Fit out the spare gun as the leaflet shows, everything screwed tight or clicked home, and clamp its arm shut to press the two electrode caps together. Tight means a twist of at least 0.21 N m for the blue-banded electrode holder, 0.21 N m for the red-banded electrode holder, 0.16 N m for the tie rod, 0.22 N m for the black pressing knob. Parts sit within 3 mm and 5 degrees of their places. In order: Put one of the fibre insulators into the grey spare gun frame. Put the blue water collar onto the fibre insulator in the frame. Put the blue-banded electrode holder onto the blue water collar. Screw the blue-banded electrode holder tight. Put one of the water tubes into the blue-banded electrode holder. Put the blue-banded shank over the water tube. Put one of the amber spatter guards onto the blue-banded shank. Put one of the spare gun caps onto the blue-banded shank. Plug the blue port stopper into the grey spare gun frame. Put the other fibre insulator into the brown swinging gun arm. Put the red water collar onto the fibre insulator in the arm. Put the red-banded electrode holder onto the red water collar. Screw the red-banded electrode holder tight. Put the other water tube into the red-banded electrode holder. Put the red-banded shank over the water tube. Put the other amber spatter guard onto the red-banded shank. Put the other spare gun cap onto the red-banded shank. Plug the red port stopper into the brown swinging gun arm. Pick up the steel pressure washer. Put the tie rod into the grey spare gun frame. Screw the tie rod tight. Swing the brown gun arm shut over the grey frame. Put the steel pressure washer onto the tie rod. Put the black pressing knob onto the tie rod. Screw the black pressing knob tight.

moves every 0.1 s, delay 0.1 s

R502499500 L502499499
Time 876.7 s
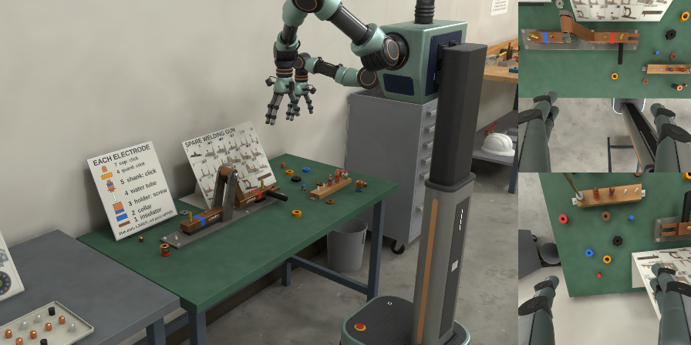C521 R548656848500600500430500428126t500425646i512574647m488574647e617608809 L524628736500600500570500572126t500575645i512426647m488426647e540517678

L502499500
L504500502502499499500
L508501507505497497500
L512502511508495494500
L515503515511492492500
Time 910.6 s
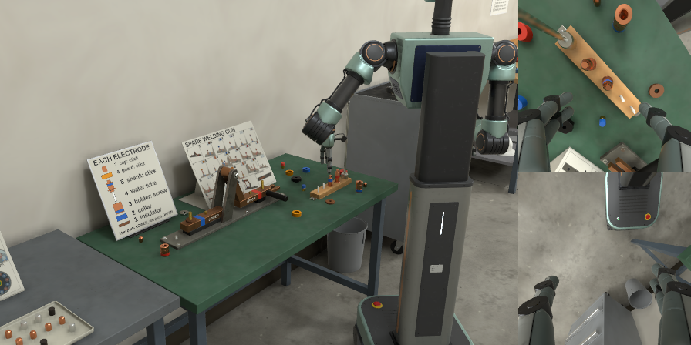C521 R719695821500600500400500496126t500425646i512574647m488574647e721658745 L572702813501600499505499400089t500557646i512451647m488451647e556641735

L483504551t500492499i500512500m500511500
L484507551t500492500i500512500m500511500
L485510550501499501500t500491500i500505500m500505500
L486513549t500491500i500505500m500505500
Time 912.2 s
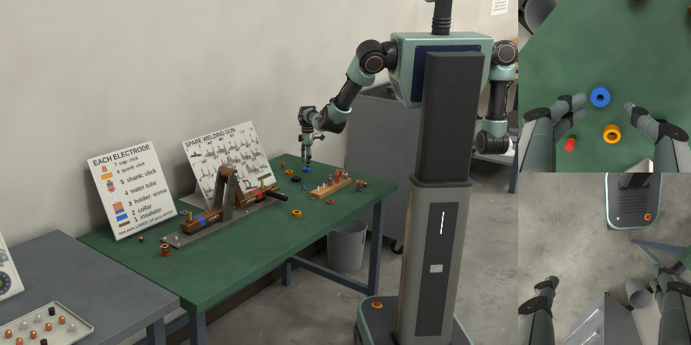C521 R719695821500600500400500496126t500425646i512574647m488574647e721658744 L558719863500600500506500400051t500534645i512466646m488467647e575646786

L499516503
L500515501
L500512499
L500508499
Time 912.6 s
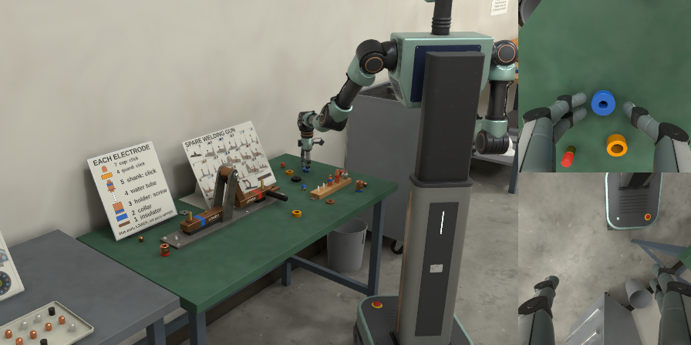C521 R719695821500600500400500496126t500425646i512574647m488574647e721658744 L557726864501600500506500400051t500535645i512466646m488467647e577645790

L501504499
L501501499
hold
hold
hold
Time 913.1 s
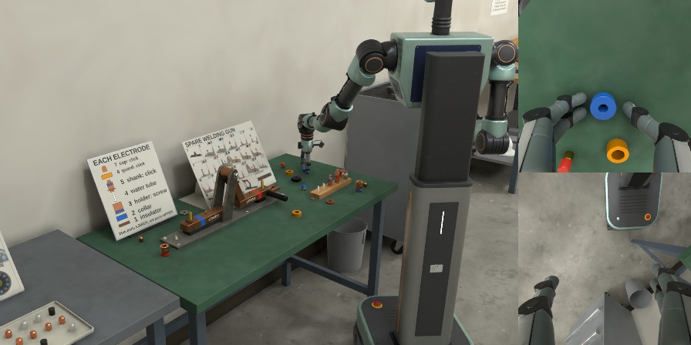C521 R719695821500600500400500496126t500425646i512574647m488574647e721658744 L557728864500600500506500400051t500535645i512466646m488467647e577645790

hold
hold
L500498498
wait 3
Lt500495500i500505500m500505500
hold
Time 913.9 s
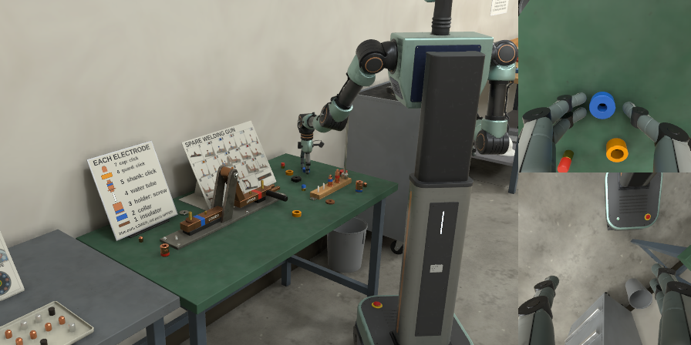C521 R719695821500600500400500496126t500425646i512574647m488574647e721658744 L557727863500600500506500400050t500534645i512467646m488467647e577645790

Lm500505500
Lt500495500i500505500m500505500
Lt500495500i500505500m500505500
Lt500495500i500505500m500505500
Lt500495500i500505500m500505500
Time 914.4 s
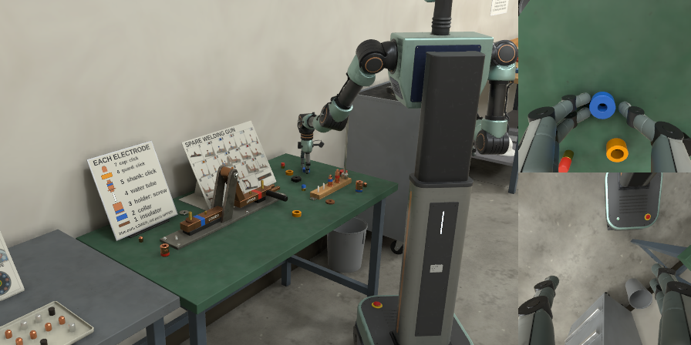C521 R719695821500600500400500496126t500425646i512574647m488574647e721658744 L557727863500600500506500400036t500527645i512474646m488474647e577645790

Lt500495500i500505500m500505500
Lt500495500i500505500m500505500
Lt500499500i500501500m500501500
Lt500495498i500503499m500504499
Lt500490496i500507497m500508497
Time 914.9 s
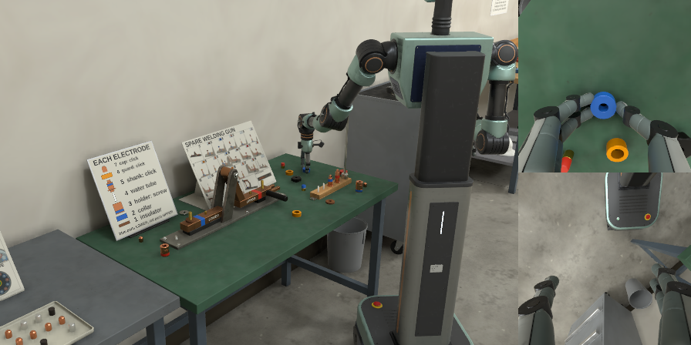C521 R719695821500600500400500496126t500425646i512574647m488574647e721658744 L557727864500600500506500400029t500524646i512477647m488477647e577645790

Lt500487495i500510497m500510497
Lm500510497
L501495499t500488496m500510497
L501487498
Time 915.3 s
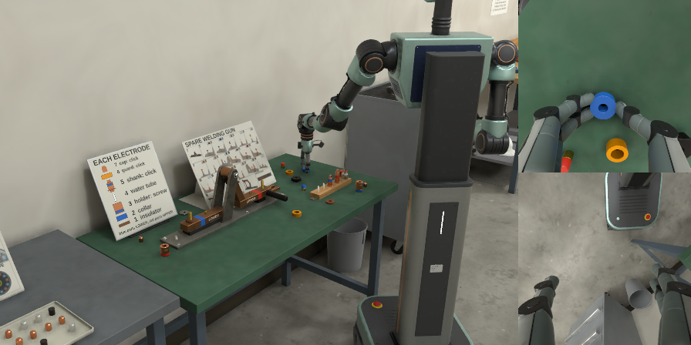C521 R719695821500600500400500496126t500425646i512574647m488574647e721658744 L557727863500600500506500400027t500522645i512478646m488478647e577645790

L499481494
L498478489
L496478478
L494476465
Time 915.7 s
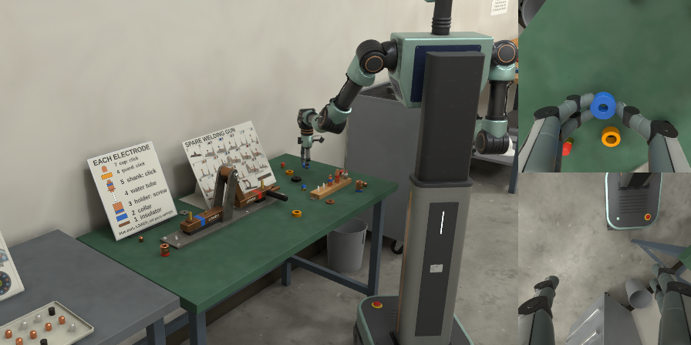C521 R719695821500600500400500496126t500425646i512574647m488574647e721658744 L557719859500600500506500400027t500522645i512478646m488478647e573647782

L495474456
L501474454500501500500
L510474456
L520475459
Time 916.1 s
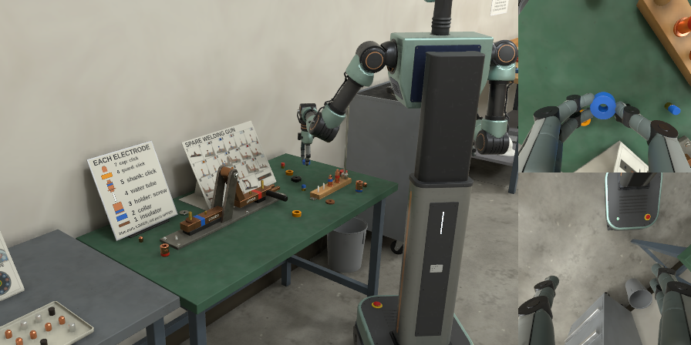C521 R719695821500600500400500496126t500425646i512574647m488574647e721658744 L557708841500600501505501400027t500522645i512478646m488478647e562647761

L528476462
L533477465
L535478467
L535478467
